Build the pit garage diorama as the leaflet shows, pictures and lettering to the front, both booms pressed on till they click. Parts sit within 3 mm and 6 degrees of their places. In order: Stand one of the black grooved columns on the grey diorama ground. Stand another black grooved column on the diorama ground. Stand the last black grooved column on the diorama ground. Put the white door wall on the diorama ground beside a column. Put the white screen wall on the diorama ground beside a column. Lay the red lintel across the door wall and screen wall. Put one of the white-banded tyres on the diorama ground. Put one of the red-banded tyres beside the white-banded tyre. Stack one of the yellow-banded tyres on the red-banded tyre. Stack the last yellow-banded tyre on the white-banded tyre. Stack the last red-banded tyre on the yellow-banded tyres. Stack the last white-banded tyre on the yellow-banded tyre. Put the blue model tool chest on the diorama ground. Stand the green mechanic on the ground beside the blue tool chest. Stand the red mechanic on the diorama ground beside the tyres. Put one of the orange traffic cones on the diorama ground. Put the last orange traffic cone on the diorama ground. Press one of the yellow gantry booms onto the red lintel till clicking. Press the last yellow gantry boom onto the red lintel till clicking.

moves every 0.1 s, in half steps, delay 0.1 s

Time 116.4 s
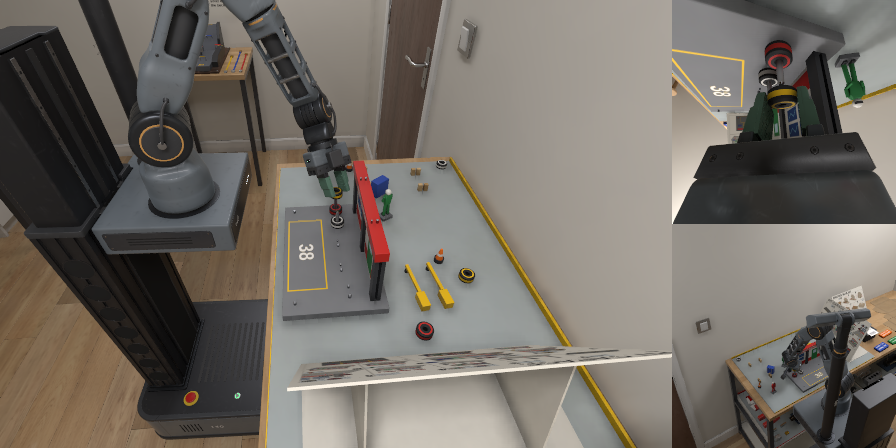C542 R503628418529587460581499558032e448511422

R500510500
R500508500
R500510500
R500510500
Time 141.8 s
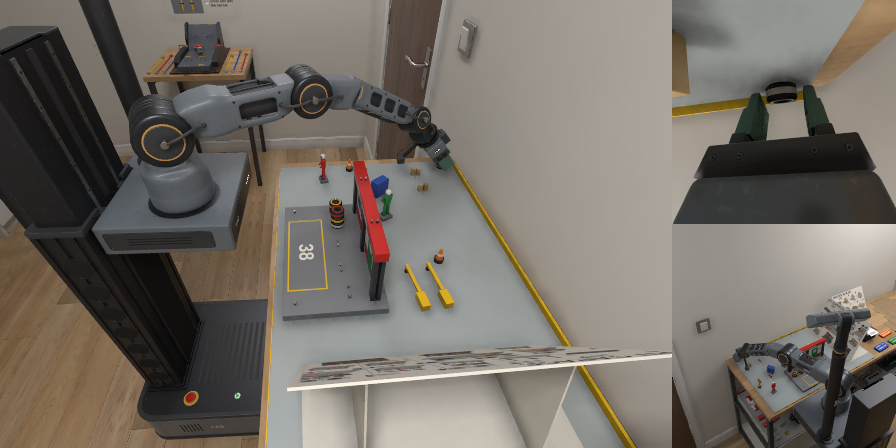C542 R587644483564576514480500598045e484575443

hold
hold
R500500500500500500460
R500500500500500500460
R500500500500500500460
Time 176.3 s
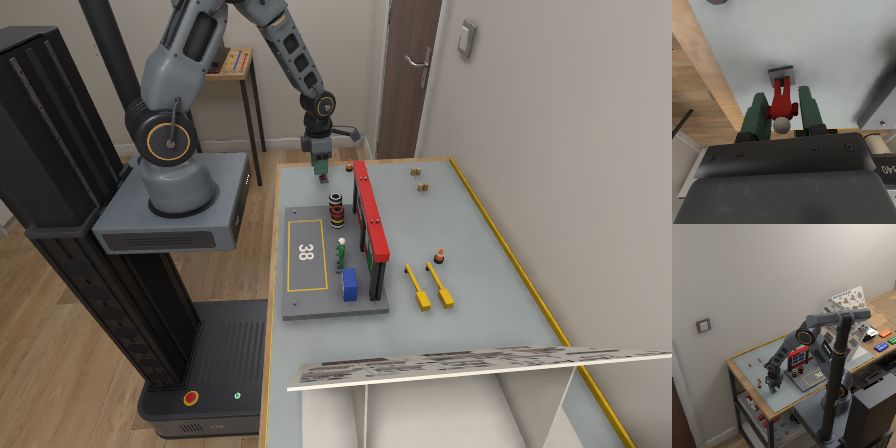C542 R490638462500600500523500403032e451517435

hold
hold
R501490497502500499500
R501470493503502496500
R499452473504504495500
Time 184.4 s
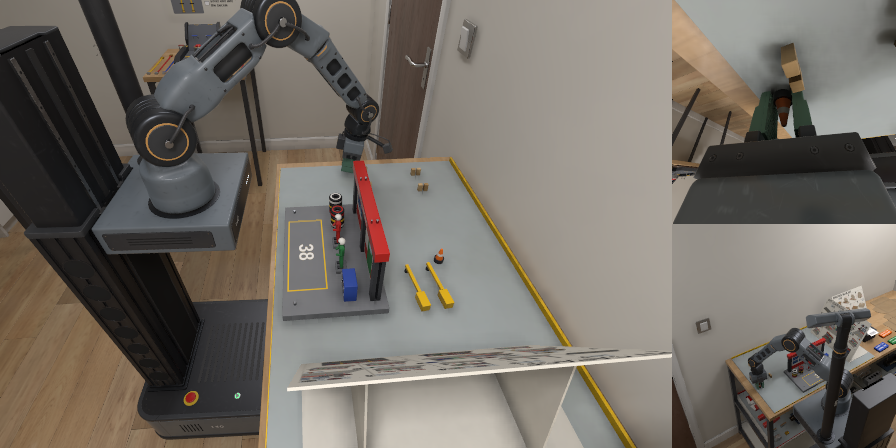C542 R511647477483598501494500400021e469538444

R486468478500504500500
R473468455500508500500
R458474427500512500500
R446480406500518500500
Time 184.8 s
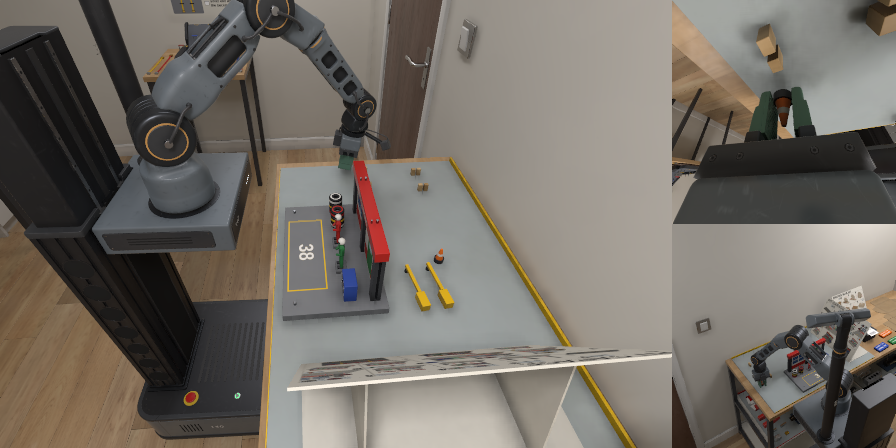C542 R506641470483599502489500401021e464528438

R438484395500522500500
R433490391499524503500
R430496390499524503500
R429500393498524501500
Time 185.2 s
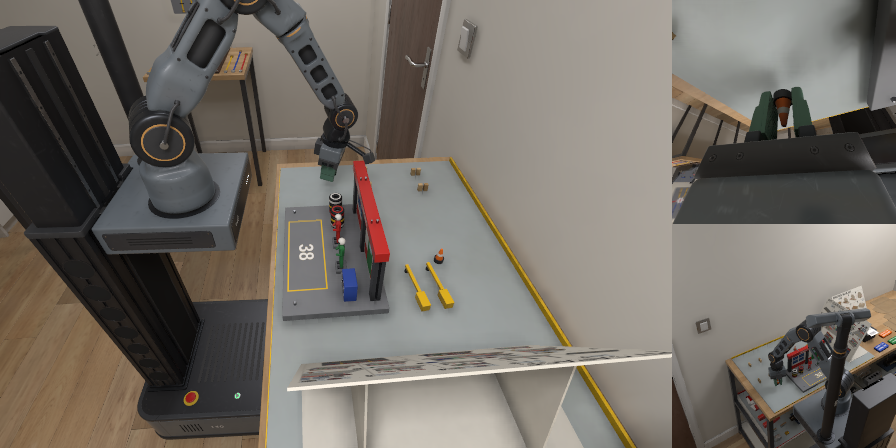C542 R494638450484599505475501403021e458519428

R431500396498520501500
R438496404498516501500
R449498421498512501500
R462502443
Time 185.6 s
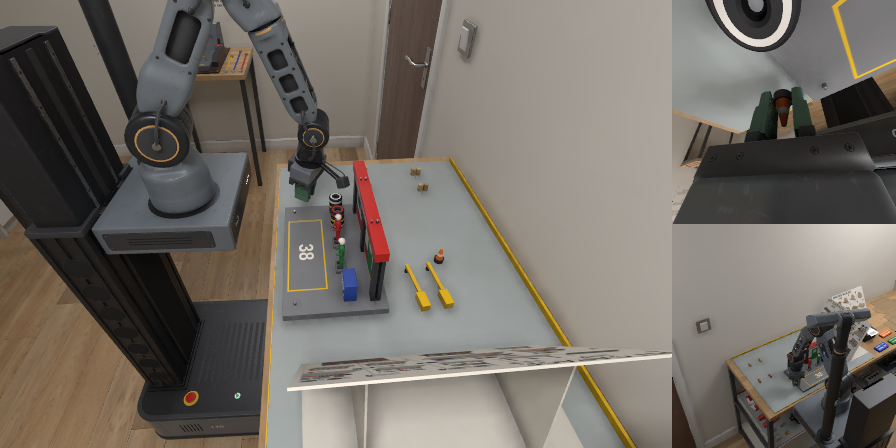C542 R478638425484598508460501409021e450511415

R477504467
R492504486
hold
hold
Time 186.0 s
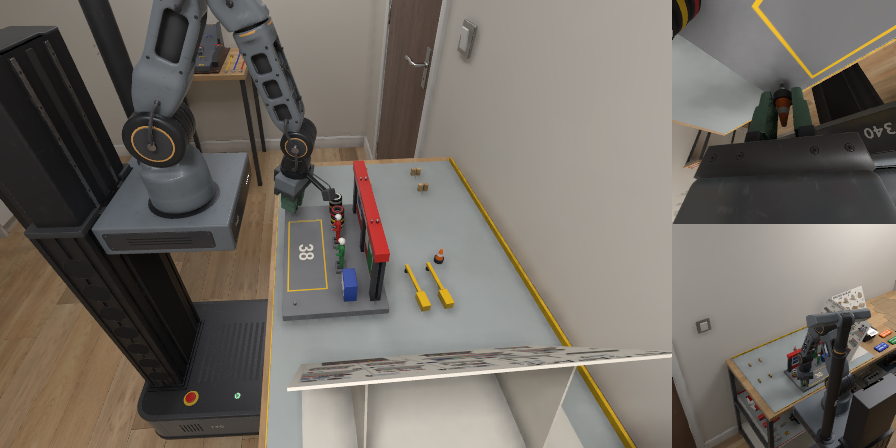C542 R474638419484598507458500409021e449511412

hold
R500502500
R502506499
R502508499
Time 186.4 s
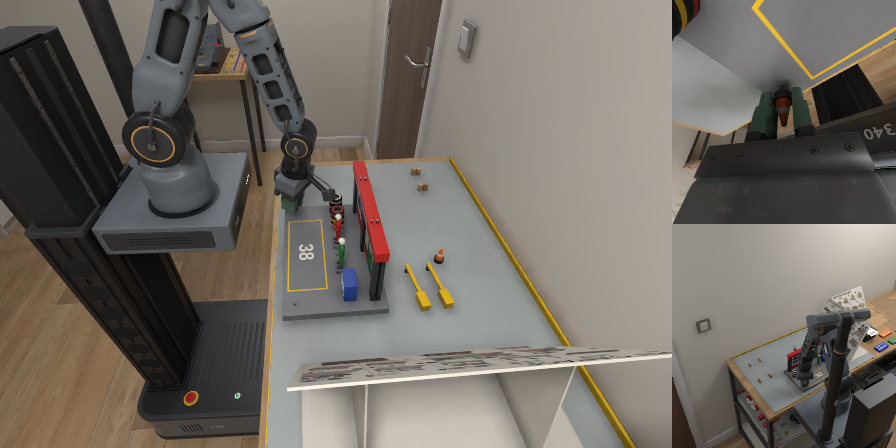C542 R474639419484598507459500409021e449511413

R502510499
R500510500
R500510500
R500510500
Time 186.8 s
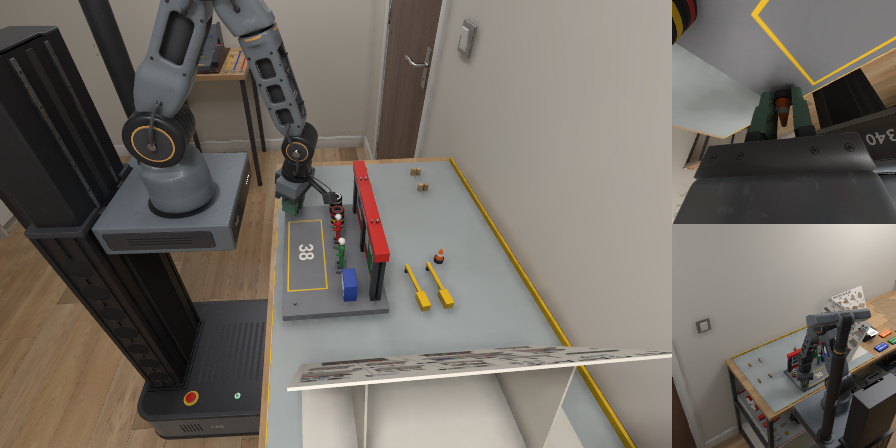C542 R474640419484598507459500409021e451512413

R502512499
R502508499
hold
R500500500
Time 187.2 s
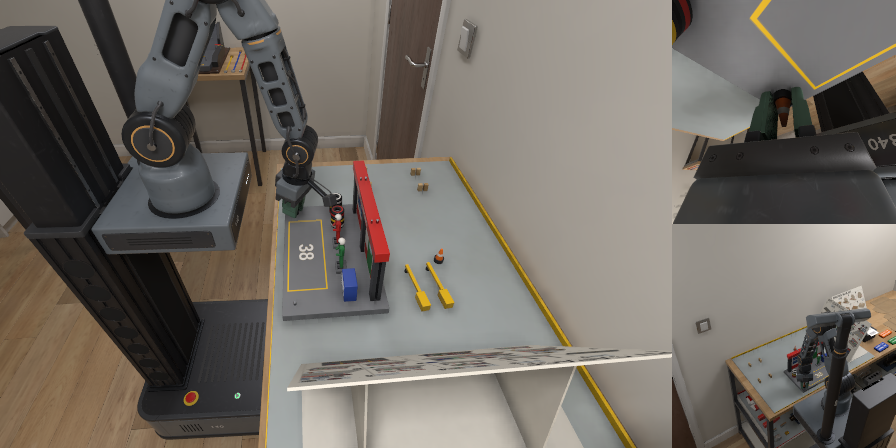C542 R474642419484598507459500409021e453513413

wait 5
R502500499500500500517
hold
hold
hold
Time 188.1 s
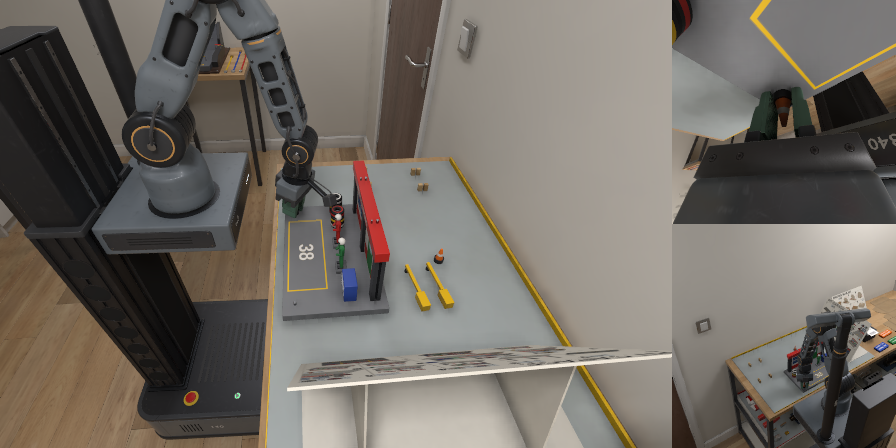C542 R474642419484598507459500409021e453513413

hold
hold
hold
hold
R502490499
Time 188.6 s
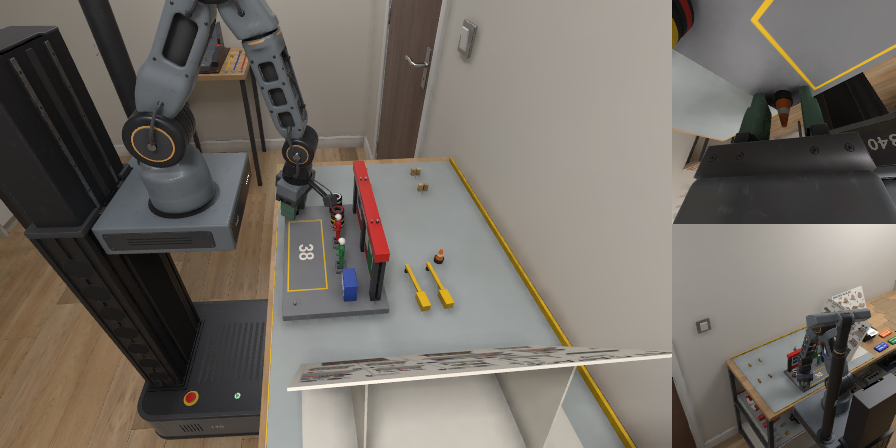C542 R475642419484598507458500409038e453513413

R504470498
R507454496
R509444495
R521432493499496498500
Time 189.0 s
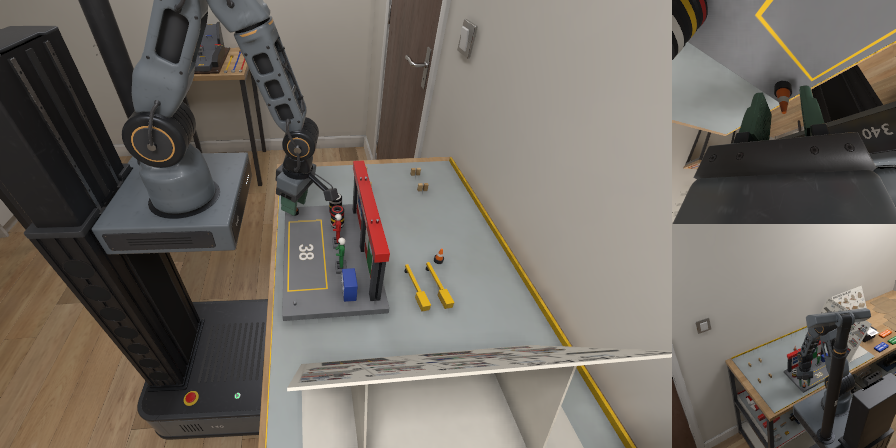C542 R475636419484598507458500409038e448510412

R537416489501492497500
R558408482501488497500
R580412474500484496500
R597424469499478494500
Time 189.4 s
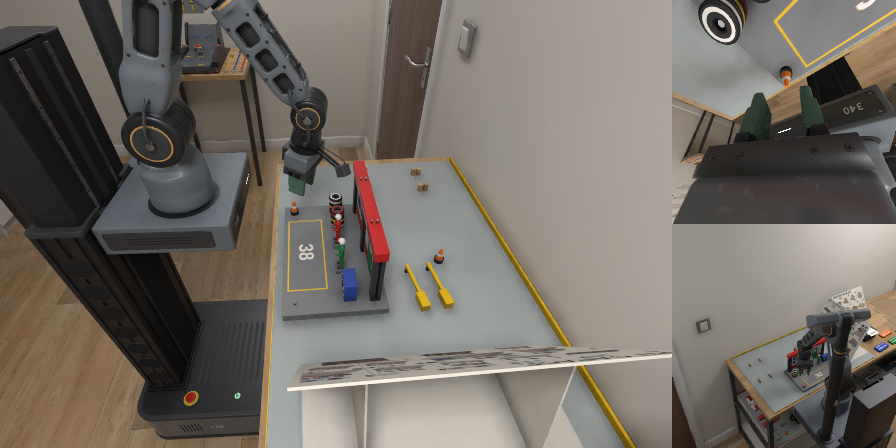C542 R483619416486599507463501407038e435505410

R610436467499476494500
R618454465499476494500
R623472462499474494500
R625492461498474492500
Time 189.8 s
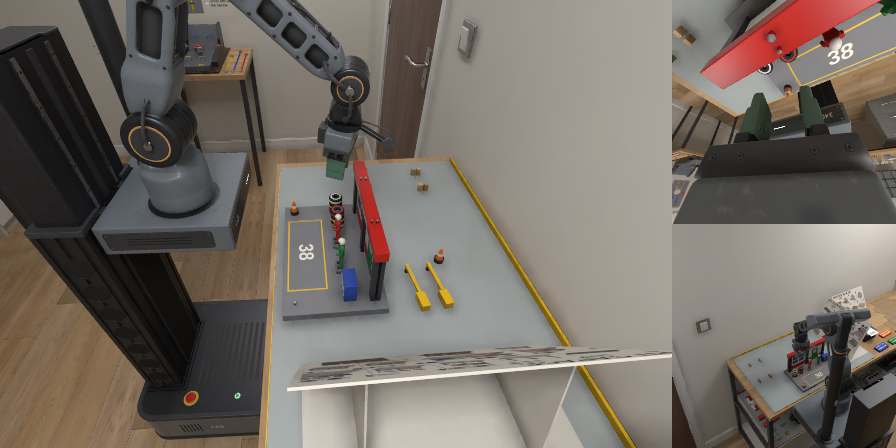C542 R506605409490599504479502402038e441507408

R624516459498474492500
R618540458498474492500
R608562456500474491500
R598578455500476491500
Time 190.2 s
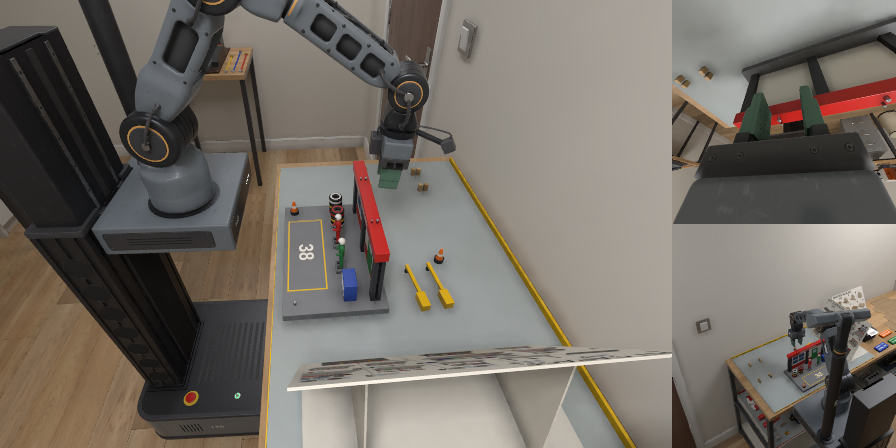C542 R532607400494600501499501400038e460518405

R591588454498480492500
R583590456499482494500
R574588457499484494500
R561572462500488496500
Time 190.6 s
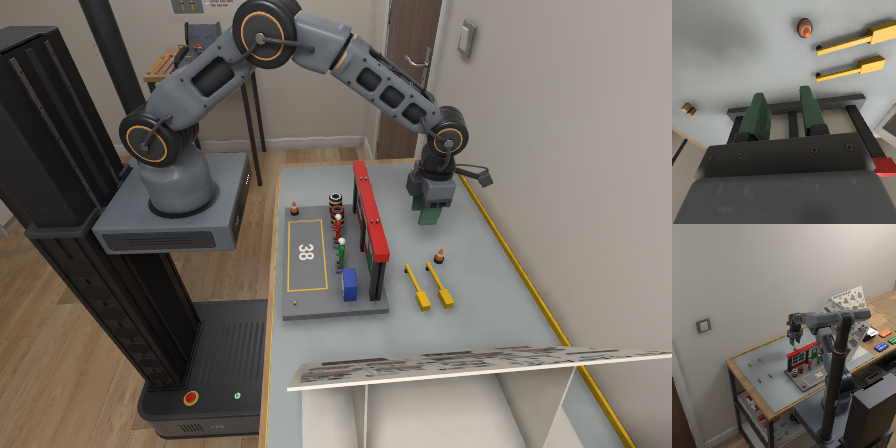C542 R552624390498600500515500401038e478536401

R544552471
R526530481
R511514491
hold
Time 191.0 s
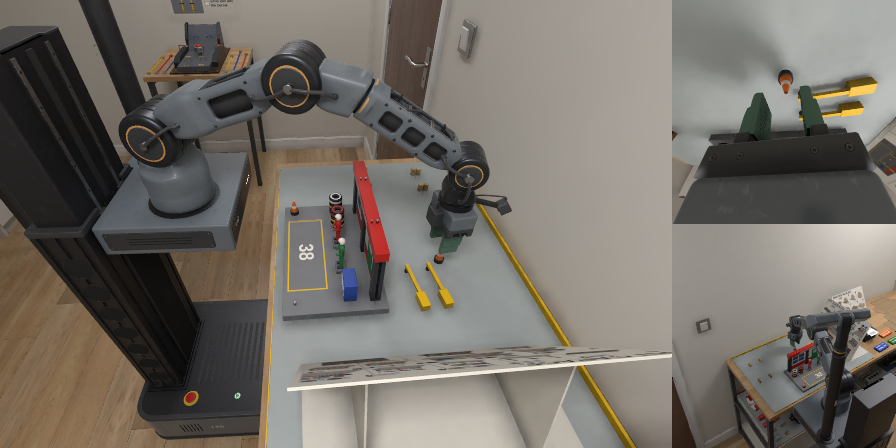C542 R562635384500600500520500402038e485551397

hold
R498514501
R498530501
R500540500
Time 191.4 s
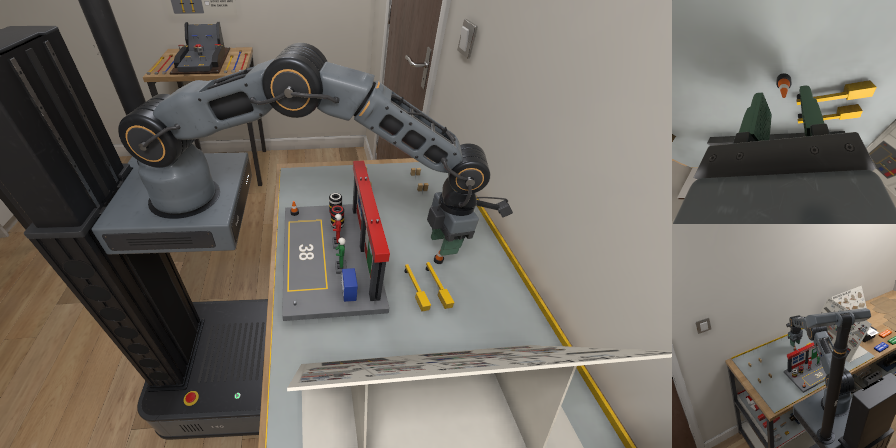C542 R562637383500600500520500402038e486552397

R500542500
R500534500
R500526500
R500518500
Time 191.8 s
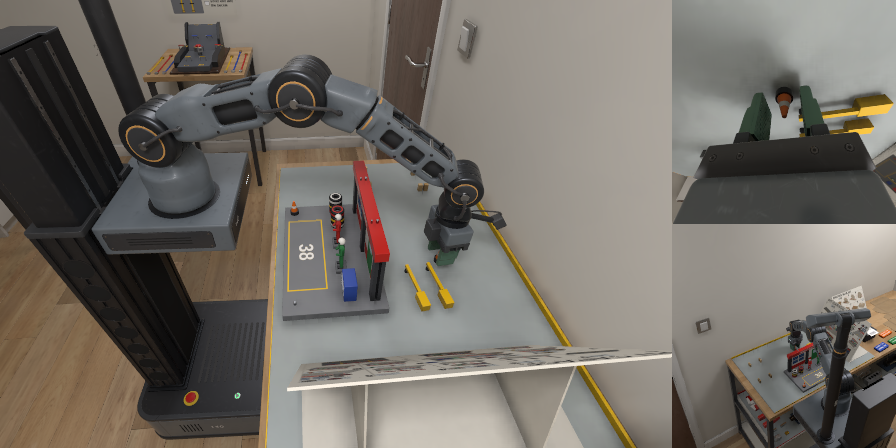C542 R562645383500600500520500402038e487556397

R500514500
hold
R500502500
hold
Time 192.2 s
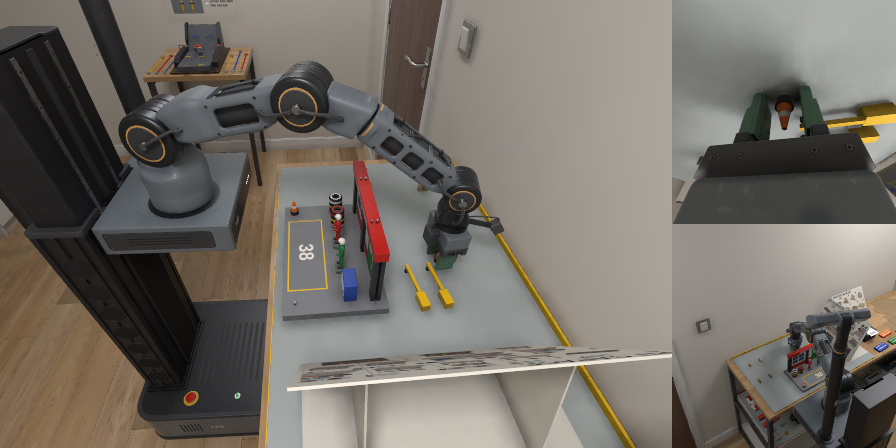C542 R562648383500600500520500402038e488558396

hold
R500500500500500500462
hold
hold
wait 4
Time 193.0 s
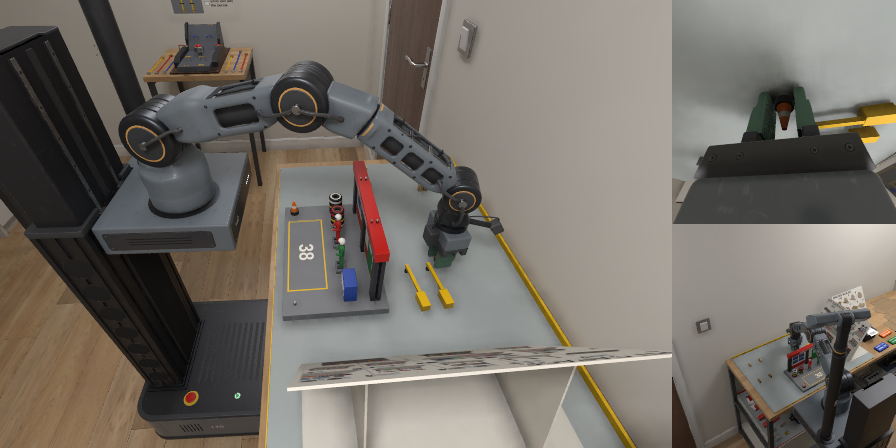C542 R562648383500600500520500402022e488558396

hold
R500486500499500498500
R500462500500500496500
R492428498500500496500
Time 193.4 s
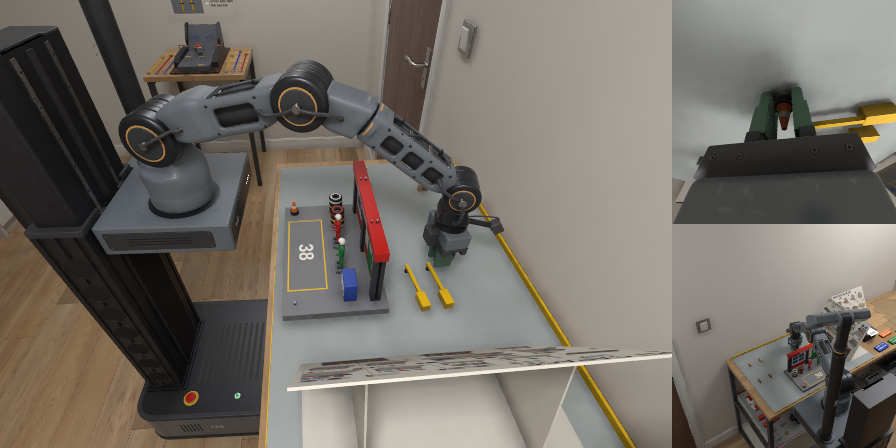C542 R562647383501600500520500402021e488557397

R480400493499500494500
R463384486499502489500
R442382477499504489500
R424392469497504490500
